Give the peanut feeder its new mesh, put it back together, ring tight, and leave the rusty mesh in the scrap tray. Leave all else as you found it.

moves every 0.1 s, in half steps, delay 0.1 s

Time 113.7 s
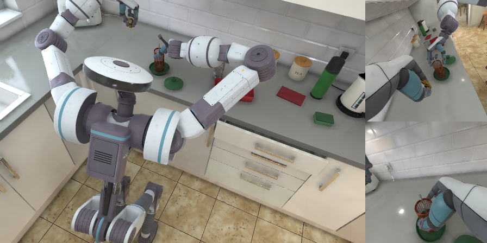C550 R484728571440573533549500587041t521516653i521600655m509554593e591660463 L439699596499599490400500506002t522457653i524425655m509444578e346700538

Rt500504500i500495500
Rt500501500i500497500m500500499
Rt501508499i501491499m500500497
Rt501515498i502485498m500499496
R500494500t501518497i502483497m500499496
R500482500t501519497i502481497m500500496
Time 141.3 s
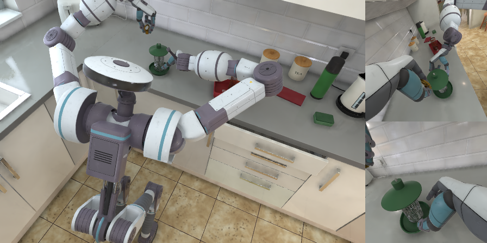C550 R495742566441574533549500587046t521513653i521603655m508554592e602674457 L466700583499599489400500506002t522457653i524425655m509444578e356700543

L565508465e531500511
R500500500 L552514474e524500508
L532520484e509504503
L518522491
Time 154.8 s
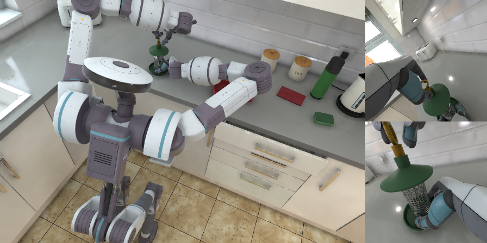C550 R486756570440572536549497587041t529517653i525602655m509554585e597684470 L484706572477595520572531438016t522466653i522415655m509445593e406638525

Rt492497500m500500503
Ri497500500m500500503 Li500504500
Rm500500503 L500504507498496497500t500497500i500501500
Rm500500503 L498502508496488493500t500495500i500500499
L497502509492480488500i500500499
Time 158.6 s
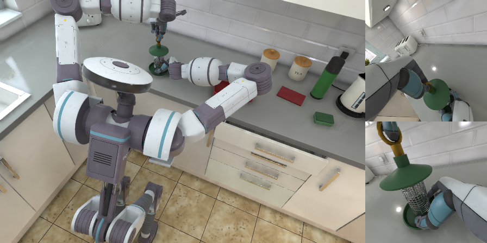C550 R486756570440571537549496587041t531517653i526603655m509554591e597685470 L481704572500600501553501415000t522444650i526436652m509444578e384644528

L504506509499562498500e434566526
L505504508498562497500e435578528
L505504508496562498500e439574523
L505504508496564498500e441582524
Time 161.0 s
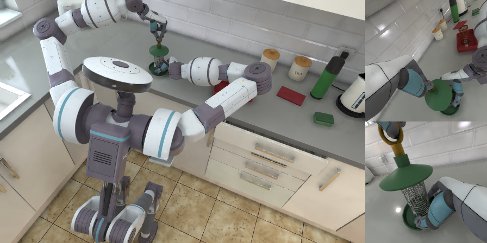C550 R486756571440571537549496587041t531516653i526602654m509554591e598685470 L480705575501600503414502449000t538442649i525434652m509444578e350685537

hold
hold
L507502500496516500500
L507502500496530500500
L507502500497544502500
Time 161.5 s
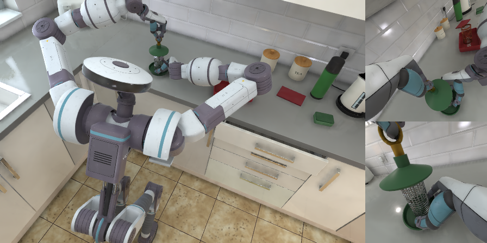C550 R486756570440571537549496587041t531517653i526602655m509554591e597685470 L480705575501600503413502451000t538442649i525434652m509444578e350685537

L507500500497554502500
L506500498497558502500
L506500498496558500500
L507500496496546500500
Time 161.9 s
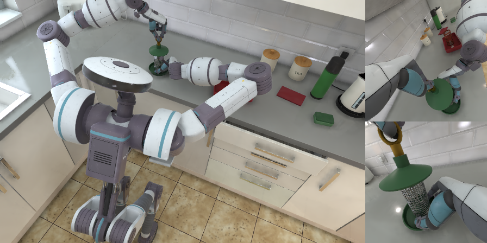C550 R486756570440571537549496587042t531516653i526601655m509554591e597685470 L480705575500600504402501481000t542440648i525434653m509444578e353691540

L504500495496534500500e524508511
L500504504500492500500
hold
hold
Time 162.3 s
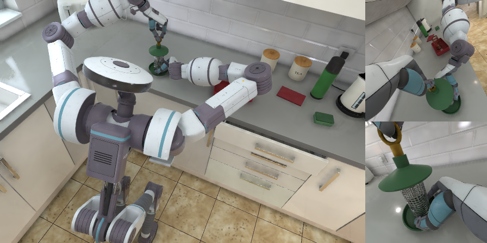C550 R486756571440571537549496587042t532515653i526600654m509554591e597685470 L481705576501600504400501497000t544439647i525435652m509444578e355693541

hold
hold
L502502503497518502500
L502502503497534502500
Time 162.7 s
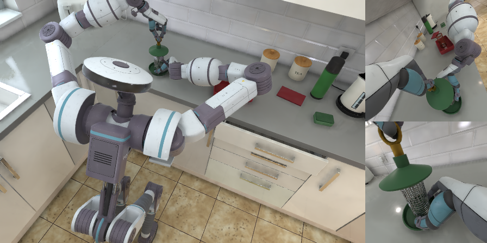C550 R486756570440571537549496587041t532516653i526601655m509554591e597685470 L480705576501600505400502492000t544438647i525435652m509444578e354692540

L502502503497550502500
L501502502497558502500
L500504507500500500500
hold
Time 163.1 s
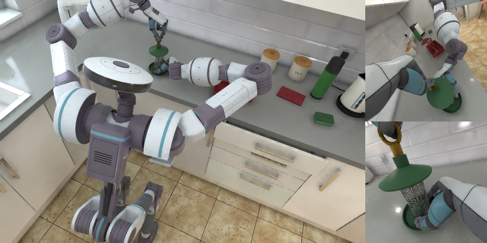C550 R486756570440571537549496587042t532515653i526600654m509554591e597685470 L481705576501600505402501519000t547435645i525435652m509444578e360696543

hold
hold
hold
L500506504496504500500
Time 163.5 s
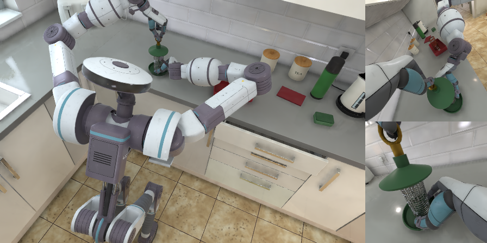C550 R486756570440571537549496587042t532516653i526601655m509554591e597685470 L480705576501600506400501508000t547433644i526439651m509444578e357695542

L502506506497514502500e513500506
L502504506497528502500
L502504506499544503500
R495548503 L500504504499552503500e547508517
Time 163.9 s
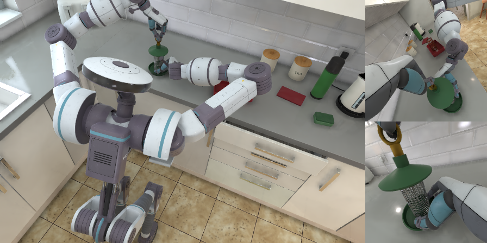C550 R486756570440571537549496587042t532515653i526601655m509554591e597685471 L480705576501600506401500516000t547433644i526439651m509444578e359696543

L500504504498558504500
L498508504498556504500t480496499i504519490
L499510506498544504500e544504512
L496510505499528503500t484502503i502511494e526498507
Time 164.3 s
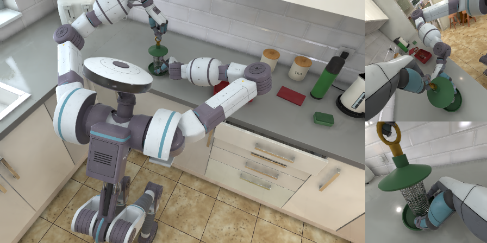C550 R485757570440571537549496587042t532515653i527601655m509554591e597686471 L481704576502600505413499550000t541421638i528449646m509444578e369698547

L498514504499520503500t483506505e517498504
L499514503499520503500t482506506
L499514503499516503500t478537517i497483508m500501515
Lt478535517i497484508
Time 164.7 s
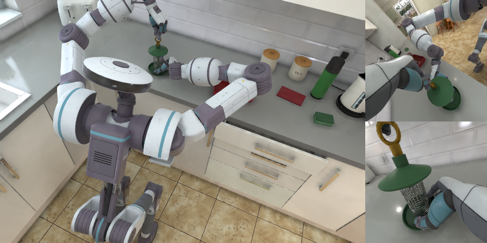C550 R485757570440571537548496587042t532515653i527601655m509554591e597685471 L481704577502600505423498564000t544418636i528448647m509444578e374697548

Li497486508
Li498490505
L501506509500500500500i498491504
Lt478530514
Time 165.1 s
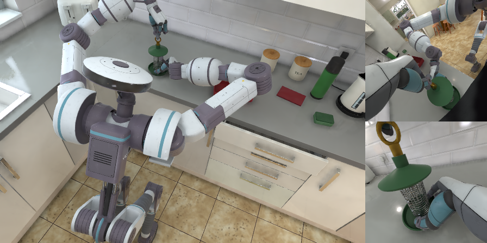C550 R485757570440571536548496587042t532515653i527601655m509554591e597685470 L480703576502600505425498566000t544424639i527444652m509446593e375696548

hold
L501514509
hold
L501514509498504501500
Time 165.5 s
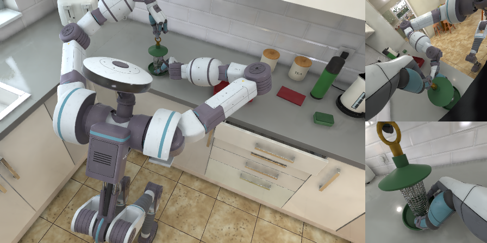C550 R485757570440571536548496587041t532516653i527601655m509554591e597685471 L481702576502600505425498566000t544427641i526444652m509445593e375696548

L499514510498514501500t478525512
R499548506 L500514512499528503500
L499514513499542503500
L499514513502548503500t477524512e550496508
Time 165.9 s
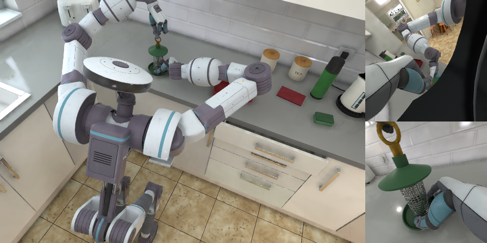C550 R485757570440571537548496587041t532516653i527601655m509554591e597685471 L481702576502600504431498572000t544427641i527445652m509445593e378697549

L497514514502542503500t477524512e541494504
L496514512499532503500e534494504
R499548506 L494514513499520503500t477524512
R499550503
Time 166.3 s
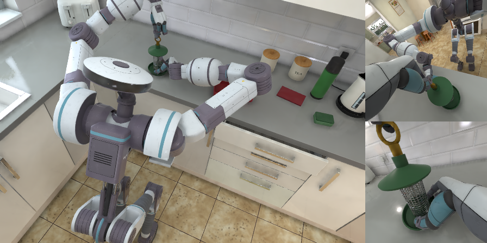C550 R485757570440571537548496587042t532515653i527601655m509554591e597685471 L481702576503600505453497588000t545426641i526444652m509445593e386696550

Lt476524512
Lt476523512
R499550506 L499506510500500500500
hold
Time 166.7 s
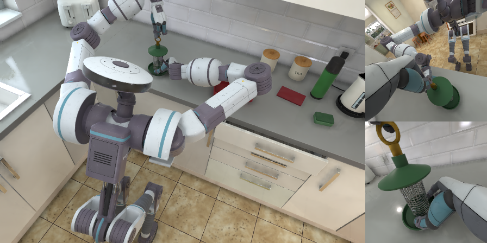C550 R485757570440571537548496587041t533516653i527601655m509554591e597686471 L481702576502600505456497590000t545426641i526443652m509445593e388695550

Lt476524510i499496501m500500499
Lt479509505i502510496m500500497
Lt481498499i505523488m500501496
L500514512t483491496i506527485m500501496
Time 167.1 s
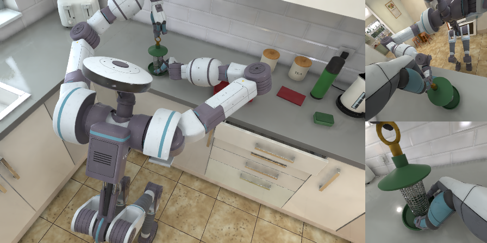C550 R485757570440571537549496587042t533516653i527601655m509554591e597686471 L481701576502600505456496590000t544429643i526444652m509445591e388695550

Lm500500496
Lt483492497i504524485m500500496
L502506511t484492498i504523485m500500496
Lm500500496
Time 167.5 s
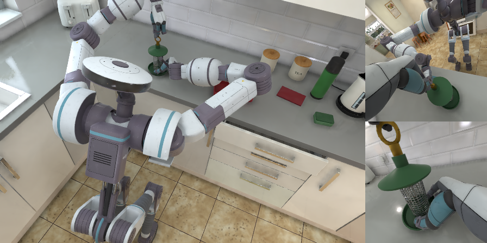C550 R485757570440571537549496587042t533516653i527601655m509554591e597686471 L481702576502600505456496590000t545428642i527448650m509446586e387695550

Lt484493499i502520486m500500496
Lt485493499m500500496
Lt491495500i501519486m500500497
L502512511498492501500t489501503i498511490m500500499
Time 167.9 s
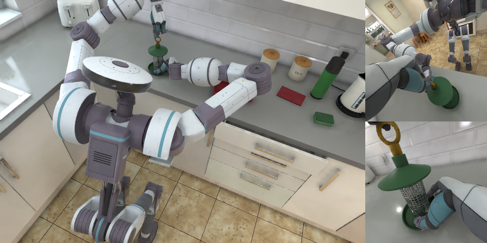C550 R485757570440571537549496587042t533516653i527601655m509554591e597686471 L481702576502600505456496590000t546427643i528449649m509446581e388695550

L498516511497482499500t488521510i494488499m500500506
L496518512497468499500t485542515i490464503m500499509
L498514511498458497500t480549515i488459504m500498509
L501516513498452497500t484549513i488454506m500500503e442506492
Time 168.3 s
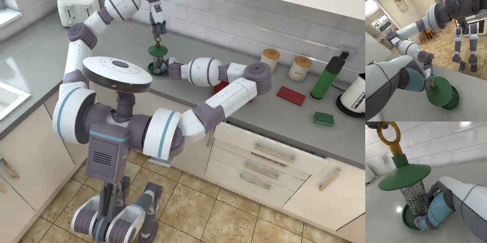C550 R485757570440571537549496587041t533516653i527601655m509554591e597686471 L480702576502600505443497582000t547430646i528444643m509446588e384696549

L504516514498450497500t480553511i486448508m500500503
L507524515499450498500t474553505i486446507
L515530509499450498500t488514498i487451504
L517534508497450499500t496499498i488452503m500500502e446506487
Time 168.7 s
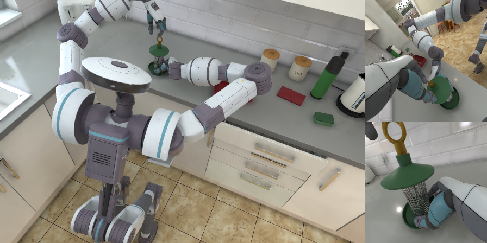C550 R485756570440571537548496587041t533517653i527603655m509554591e598685470 L478700577502600504418499558029t525484657i525422646m509445591e373696547

L517538508497450499500t500492499i488457502
R497550509 L513534508500450500500i494486500
L501508509501450497500t500497499i499521502
L497504507501450497500t499498499i500526502
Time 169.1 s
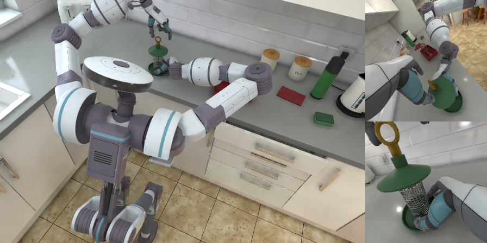C550 R486757570439571536548496587043t532514653i527600655m509554591e598685470 L481704577501600504404500526044t523478656i519382651m509445593e364696545

L500506507498450497500t499499499i500520501e458484482
L503508508498456497500i499510500
L501506509499462498500t499500499i499505501
L501508509499460498500
